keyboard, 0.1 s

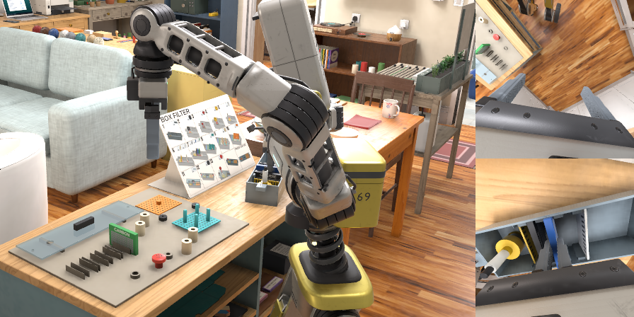R 156 798 2030, 0 100 0, 23 0 97, 11. L -134 366 1038, 0 100 0, 12 0 -99, 110. Base. Camera 878, 2 35 94, 100 -5 0

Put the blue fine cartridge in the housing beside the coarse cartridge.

R> f3 x11
